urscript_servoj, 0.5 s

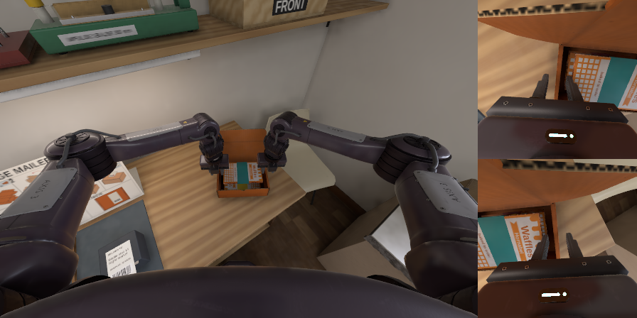R joints 77 30 -92 83 -75 -17 138, 542 -134 100, 14 -1 -99, 5 -100 1, 35. L joints 77 25 -93 83 -76 -18 149, 532 96 101, 14 3 -99, 5 -100 -2, 35. Torso joints 800. Base. Head 0 52. Camera 136 -4 704, 62 0 -79, 0 -100 0
servoj([1.3392, 0.5239, -1.6084, 1.4456, -1.3078, -0.2996, 2.4135]) # right
rq_move(174) # right
servoj([1.3480, 0.4347, -1.6280, 1.4403, -1.3338, -0.3148, 2.6028]) # left
rq_move(174) # left
set_torso([0.800])
set_base([0.000, 0.000, 0.0000])
set_head([-0.0011, 0.8997])

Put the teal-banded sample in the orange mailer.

servoj([1.2480, 0.4807, -1.6423, 1.3473, -1.1820, -0.3334, 2.3338]) # right
rq_move(170) # right
servoj([1.2572, 0.4105, -1.6667, 1.3527, -1.1999, -0.3510, 2.5152]) # left
rq_move(170) # left
set_base([0.000, 0.000, -0.0001])
